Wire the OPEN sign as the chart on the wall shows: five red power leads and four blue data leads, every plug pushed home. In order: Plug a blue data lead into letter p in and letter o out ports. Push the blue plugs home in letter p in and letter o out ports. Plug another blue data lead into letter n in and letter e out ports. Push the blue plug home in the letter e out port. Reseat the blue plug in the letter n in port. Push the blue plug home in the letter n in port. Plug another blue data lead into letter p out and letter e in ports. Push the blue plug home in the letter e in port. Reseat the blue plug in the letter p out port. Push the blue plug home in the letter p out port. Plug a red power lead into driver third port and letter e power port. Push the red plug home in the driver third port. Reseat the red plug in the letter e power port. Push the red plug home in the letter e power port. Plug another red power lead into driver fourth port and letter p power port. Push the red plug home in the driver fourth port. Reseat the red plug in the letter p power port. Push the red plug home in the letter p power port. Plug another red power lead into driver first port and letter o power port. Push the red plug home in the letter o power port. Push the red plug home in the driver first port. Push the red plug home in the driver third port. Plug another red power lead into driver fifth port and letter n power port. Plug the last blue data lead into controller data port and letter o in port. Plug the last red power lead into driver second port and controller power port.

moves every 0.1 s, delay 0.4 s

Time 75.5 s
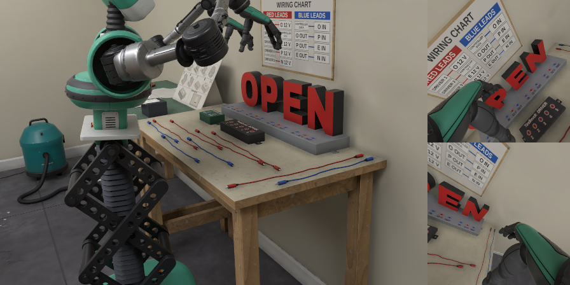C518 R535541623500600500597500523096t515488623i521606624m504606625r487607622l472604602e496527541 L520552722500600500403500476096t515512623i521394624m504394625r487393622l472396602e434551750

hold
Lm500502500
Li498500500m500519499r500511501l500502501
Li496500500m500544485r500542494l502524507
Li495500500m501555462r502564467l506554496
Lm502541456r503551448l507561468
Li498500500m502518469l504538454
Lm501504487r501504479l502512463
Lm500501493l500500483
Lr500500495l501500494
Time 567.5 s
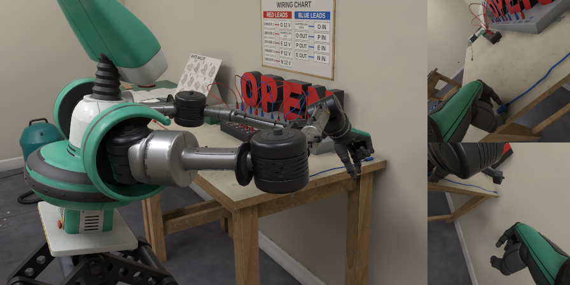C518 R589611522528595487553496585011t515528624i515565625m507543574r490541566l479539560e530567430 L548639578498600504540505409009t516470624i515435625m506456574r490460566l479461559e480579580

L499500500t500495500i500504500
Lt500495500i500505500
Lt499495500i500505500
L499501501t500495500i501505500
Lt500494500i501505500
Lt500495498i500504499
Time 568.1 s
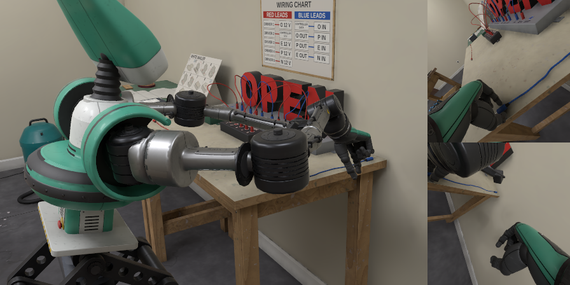C518 R589611522528595487553496585011t515528624i515565625m507543574r490541566l479539560e530568430 L548639578499600504540504409006t516468625i516438625m506456574r490460566l479461559e480579580

Lt501490496i501509497m500500498r500500498l500500498
Lt501485494i502514494m500500497r500500497l501500497
Lm500500497
Lt501484495i502514495m500500497r500500497l501499497
L498497502m500500497r500500497
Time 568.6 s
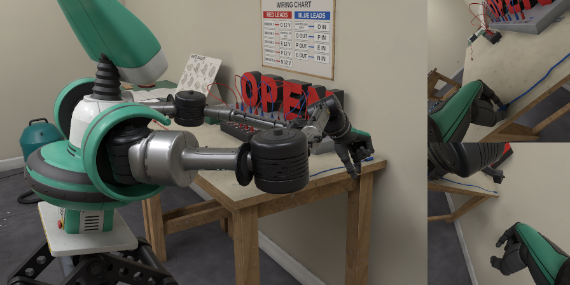C518 R589611522528595487553496585011t515528624i515565625m507543574r490541566l479539560e530567430 L548639578499600504540504409001t515465625i516442626m506456574r490460566l479461559e480579580

R499500501 L494490503500501500500m500500497l500500498
R498500505 L486477505499505499500m500500497r500500497l500500498e489480528
R496501508 L477465506499510498500e482463539
R494501511500501500500 L470461505499513497500t502485495m500500497r500499497l500499498e476453540
R493502513 L467463502499514497500e471449534
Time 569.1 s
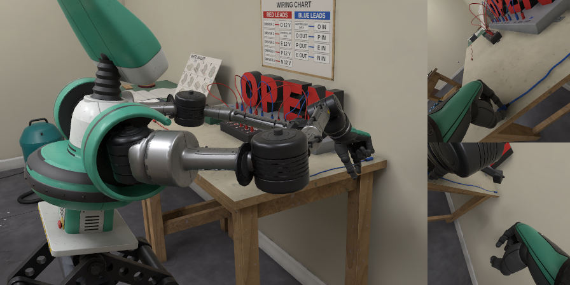C518 R589611522528595487553496585011t515528624i515565625m507543574r490541566l479539560e530567430 L547639579498600504540504409000t515464624i516443626m506456570r490460562l479460555e479579581

R492502516 L466464501499515497500e468448527
R492502517500501500500 L466464500498515497500m500500497r500499498l500499499e464453525
R491503519 L466465499498515496500e462468524
R490503521500501499500 L467464499499515496500e460477524
R488504524500501499500 L467463500499515496500m500499499r500499499l500500499e459483522
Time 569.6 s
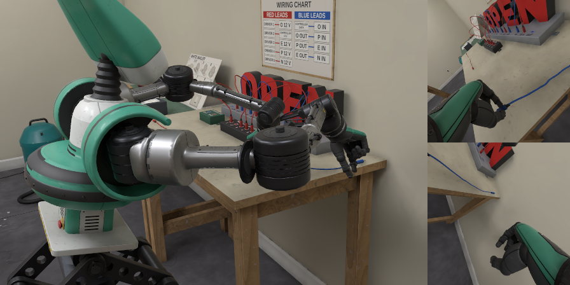C518 R587612527528595486553496584011t515528624i515565625m507543574r490541566l479539560e531567434 L535622581504600503523502403000t515463624i516443626m506456566r490459558l478459552e469560599

R487504526500501500500 L467463502499514495500e455488522
R486505530500502500500 L468464507499515495500e449494523
R484505535501502500500 L470465513499516495500e444500522
R481506539501502500500 L473469521498516494500e439509521
R480507541500502500500 L476474529498515495500e437518519
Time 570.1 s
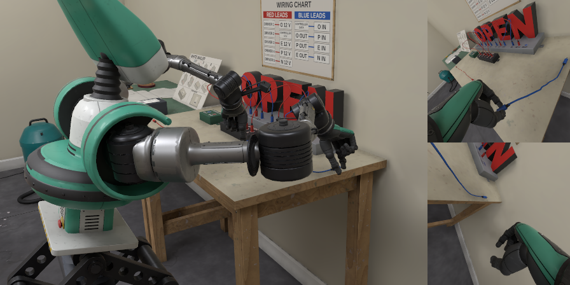C518 R582614538528595486555496584011t515528624i515565625m507543574r490541566l479539560e534567443 L518603581514599499495500400000t515463624i516443626m507456563r490458556l478458551e448543612

R480506543500502499500 L481480537499514496500e442528515
R480507543500502499500 L487486543499513496500e448531509
R481507542501502500500 L493491547499511497500
R481506541501502500500 L497494547499510497500
R481507541500502500500 L500497547499509498500
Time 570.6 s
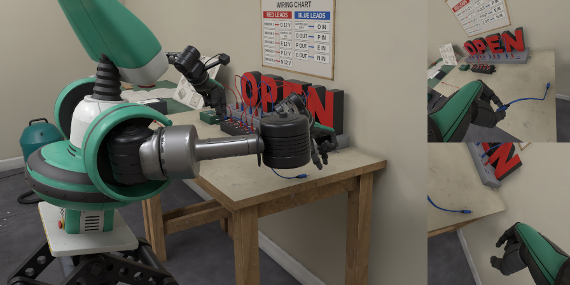C518 R573617558527595485558497581011t515528624i515565625m507543574r490541566l479539560e535568461 L503586590523597491466499406000t515463624i516443626m507455562r490457556l478459551e417546624

R481506540500502499500 L503498546500507498500
R484505533e484501534 L504499540500505499500
R487504526501501500500 L504500531500504499500
R491502519501501500500 L504500521501503499500t503486495
R493502513 L503500515
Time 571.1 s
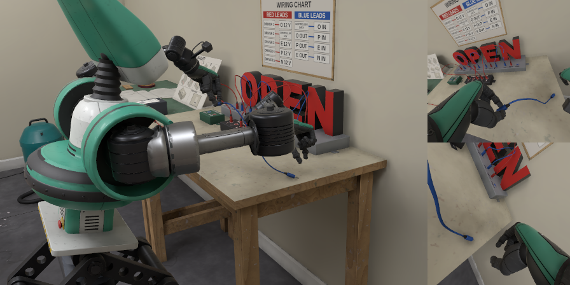C518 R563621581526595484561497579011t515528624i515565625m507543574r490541566l479539560e531571484 L499581614525595483447499415000t515463624i516443626m507455562r490457556l478459551e396560627

R496501508 L502500509
R498500504 L501500505500500500500
R500500501
R500500500500501500500
hold
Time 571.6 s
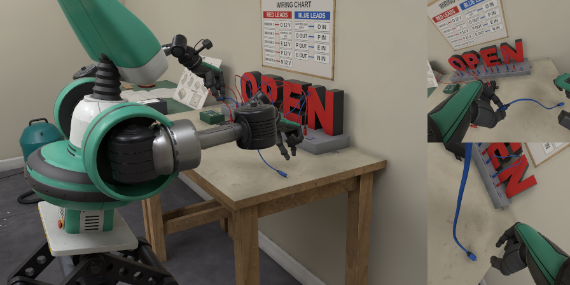C518 R557624595526595483563497578011t515528624i515565625m507543574r490541566l479539560e523572498 L501581630525595482441500419000t515463624i516443626m507455562r490457556l478459551e393562627

hold
R500499500
hold
hold
hold
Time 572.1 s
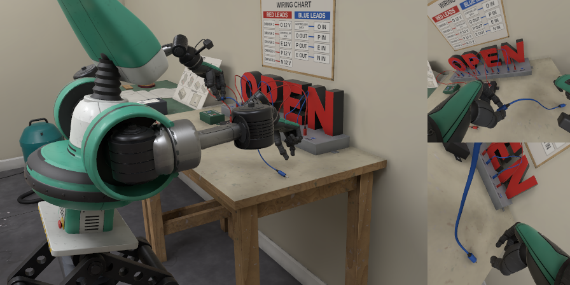C518 R556624596526595483564497577011t515528624i515565625m507543574r490541566l479539560e522572500 L502581631525595482441500419000t515463624i516443626m507455562r490457556l478459551e394562627

hold
hold
hold
hold
R491507498497500497500
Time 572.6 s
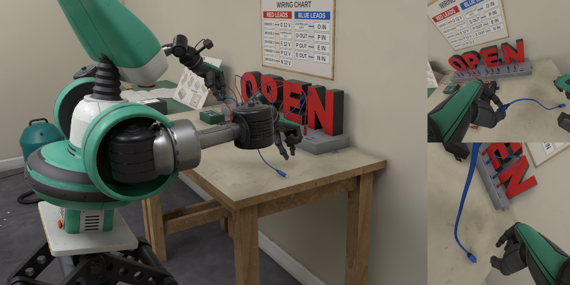C518 R556624596526595483564496577011t515528624i515565625m507543574r490541566l479539560e522572500 L502581631525595482441500419000t515463624i516443626m507455562r490457556l478459551e394562627

R482515497494499495500e496512505
R481523498494499496500e494523507
R486528499495500497500e492523507
R492524499496500497500e493516506
R497517499e496513503
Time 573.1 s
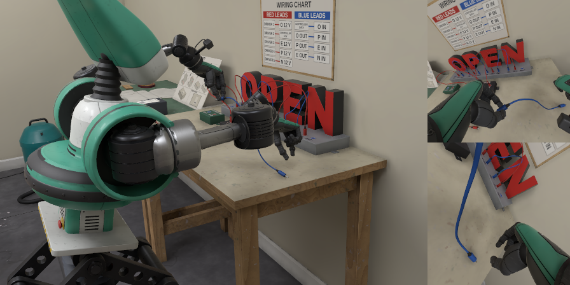C518 R555625595527594481564497577011t515528624i515565625m507543574r490541566l479539560e522573500 L502581631525595482441500419000t515463624i516443626m507455562r490457556l478459551e394562627

R500510499e498512500
R500505500e499509500
hold
hold
hold
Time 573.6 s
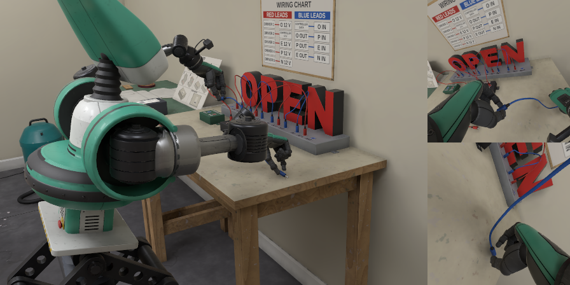C518 R549637595533591474563500578011t515528624i515565625m507543574r490541566l479539560e519582503 L502581631525595482441500419000t515463624i516443626m507455562r490457556l478459551e394562627

R500500499
Rt500503500i500499500
R500501500t500505500i500497500
R501501501
Rt500504500i500497500
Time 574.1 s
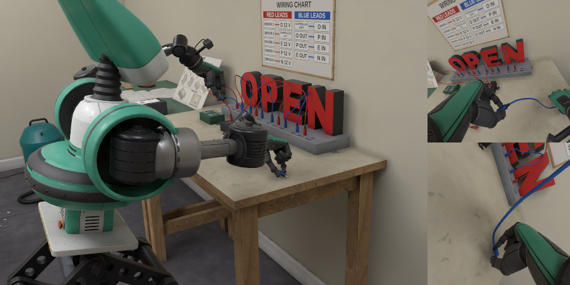C518 R549638595533591474563500578011t515528624i515565625m507543574r490541566l479539560e519585503 L502581631525595482441500419000t515463624i516443626m507455562r490457556l478459551e394563627

Rt499504500i500496500
hold
Rt499504500i500496500
Rt500502499i500498499
Rt501507497i501493497m500500498r500500498l500500498
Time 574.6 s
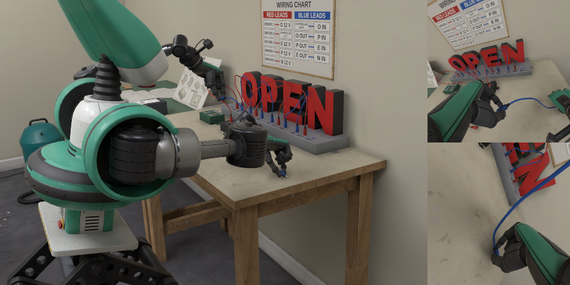C518 R549639595533591474563500578004t515534624i516562625m507543574r490541566l479539560e519585503 L502581631525595482441500419000t515463624i516443626m507455562r490457556l478459551e394563627

Rt502512495i502488495m500500497r500500497
Rt502513496i502488496m500500497l501500497
Rm500500497r500500497 Li503515494
Rm500500497r500500497l501501497
Rm500500497r500500497
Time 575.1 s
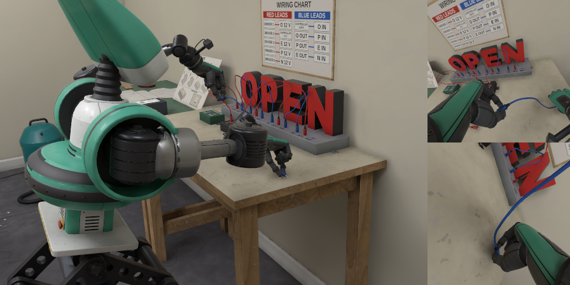C518 R549639595533591474563500578000t515536624i516559625m507544573r490541565l479539559e519585503 L502581631525595482441500419000t515463624i516443626m507455562r490457556l478459551e394563627

Rm500500497r500500497l500500498
R500499499m500500497r500500497l500500498
hold
Rm500500497r500501497l500501498
R500499500
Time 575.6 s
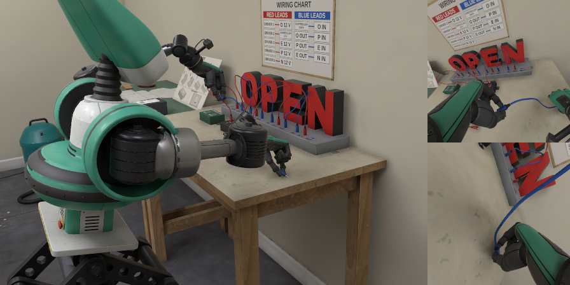C518 R549639595533591474563500578000t515537624i516559625m507544568r490541561l479540555e519585503 L502581631525595482441500419000t515464624i517443625m507455562r490457556l478459551e394563627

hold
Rt502512496m500501498r500501499l500501499
R501496499 L499504501500501500500
R502491498 L499511503500503499500
R503480495499501499500r499501499 L499523506499505499500
R505467491498502498500 L499536510499507498500t504485495
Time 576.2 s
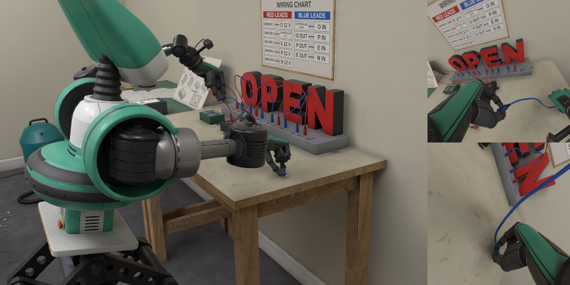C518 R549639595533591474563500578000t515537624i516559625m507544564r490541557l479541552e519585503 L502581631525595482441500419000t515464624i517443625m507455562r490457556l478459551e394563627

R505458489497502497500 L499540511498507497500
R504455489496503496500 L500538508498506497500
R503453489495504495500e501474501 L501534504498505497500
R501453491495505494500e497473504 L503531501498505497500
R498453494496505495500e494475506 L505532498498504497500
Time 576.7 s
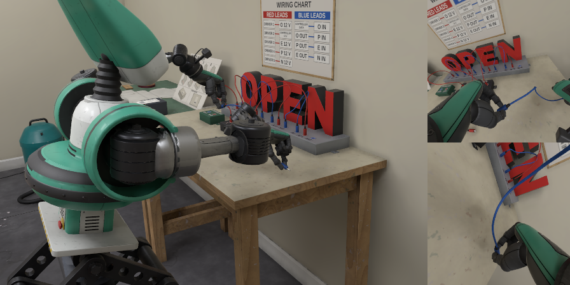C518 R551630592534590472564500577000t515537624i516559625m507545563r490542556l478542551e521581501 L501591634525595479436500423000t516464625i517443625m507455562r490457556l478459551e390566626

R496452497497504496500e492474508 L507536496497503496500
R495453499498503498500e491469507 L509540493496503496500
R493455502499502499500e489470508 L510543491496503496500
R493462502499502500500e488476508 L509541491497502497500
R494471503e488478506 L507534493498500498500
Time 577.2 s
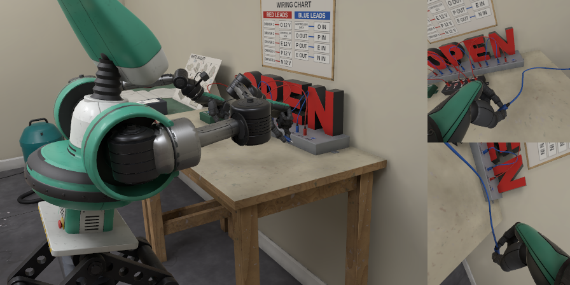C518 R552605587539584463569499572000t515537624i516559625m507545563r490543556l478542551e521568502 L503610636527592473428500430000t517464625i517443625m507455562r490457556l478459551e387570625

R496479502500501500500e491483502 L505525494499500498500
R497487501 L502517496t501485495
R498492500 L501511498
R499496500 L501505499
R499498500 L501502499
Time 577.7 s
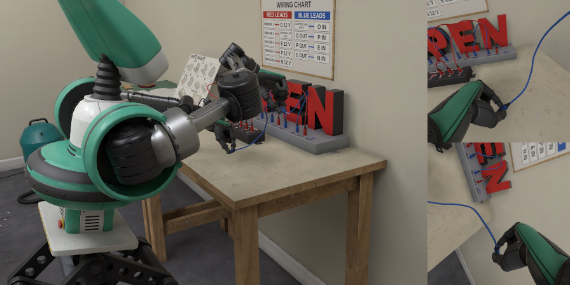C518 R549583588539583460572500570000t515537624i516559625m507545563r490543556l478542551e515554505 L508632632531589466425500434000t517464625i517443625m507455562r490457556l478459551e392572627

R500499500501500500500
R500499500
hold
hold
hold
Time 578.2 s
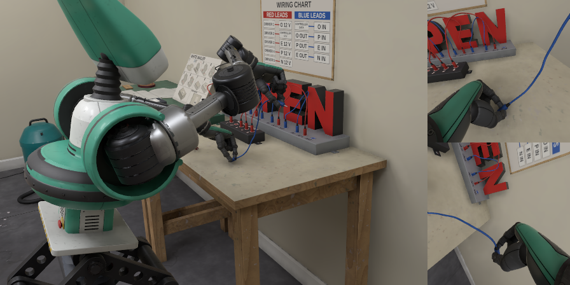C518 R548579588539583460572499569000t515537624i516559625m507545563r490543556l478542551e514551506 L509638631531588466425501434000t517464625i517443625m507455562r490457556l478459551e394572627

Lt501486496i501513495
Lt501493498i501507498
Lt501500500i501500500
Lt500501500i501499500
Lt500501500i500498500
Lt500502500i500498500
Lt500503500i499497500
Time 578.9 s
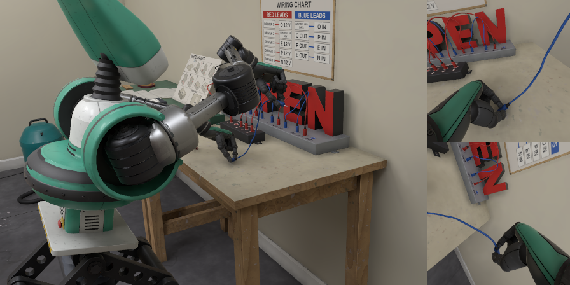C518 R548579588539583461572499569000t515537624i516559625m507545563r490543556l478542551e514551506 L509638630532588466425501434000t516464625i516443625m507455562r490457556l478459551e394572627

Lt499506500i499494500m500500502r500502503l500501501
Lm500501507r500502506l501502505
Li499497500m500501505r500501505l501501504
Li499499500m500501507r500500503l501501506
Lt499500499m500500505r500500502
